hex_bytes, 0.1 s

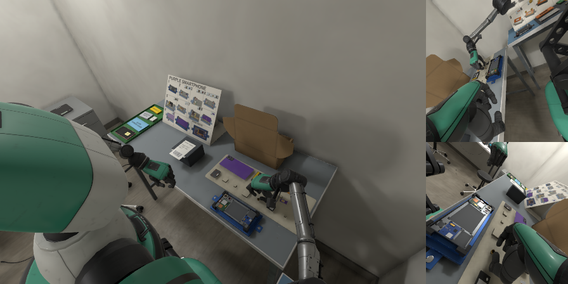R 82 741 447, -4 100 1, -76 -4 65, 5, tips 18 33 106, 18 62 108, 6 44 74, -10 40 66, -21 39 60. L -289 688 496, 13 99 -4, -95 13 27, 8, tips 17 -31 106, 18 -63 107, 6 -44 74, -10 -40 66, -21 -39 60. Base. Camera 760, -9 67 73, 99 14 0

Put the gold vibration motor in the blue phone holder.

80C800833800800800F15800800800800800800800800800800800800800800800800800800800800800EA2800800800800800800800800800800800800800800800800800800
